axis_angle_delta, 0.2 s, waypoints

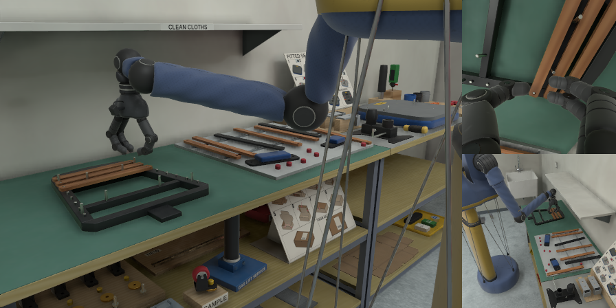R 739 -303 843, 1 0 -100, 98 -19 1, 30, tips 0 -27 158, 15 25 160, -15 26 160. Base. Camera 83 763 1199, 30 -91 -28, -95 -32 0

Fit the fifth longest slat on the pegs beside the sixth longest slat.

position: -2.4 -3.5 0.0; rotation: -0.03 0.04 1.00 9.0; gripper: 3.1; index: 0.0 0.0 0.0; middle: 0.0 0.0 0.0
base: 0.0 0.0 0.0
